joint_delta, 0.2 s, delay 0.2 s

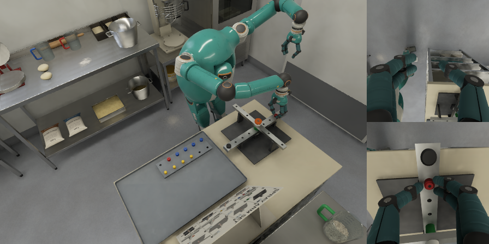R joints 100 27 -76 74 88 -88 74, 520 14 85, 8 -3 -100, 99 -12 8, 17, tips 0 -17 145, 12 17 146, -12 18 146. L joints 75 103 -45 120 -68 97 33, 340 369 221, 1 0 -100, 99 -14 1, 40, tips 0 29 146, 12 -29 146, -12 -28 146. Torso joints 475. Base. Camera 892 -880 1099, -53 36 -76, 65 75 -10

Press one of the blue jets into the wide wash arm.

R517594538605534450519510t500494500i500505500m500504500 L500499500500500501501501t500500500i500500500m500499501 B500500500
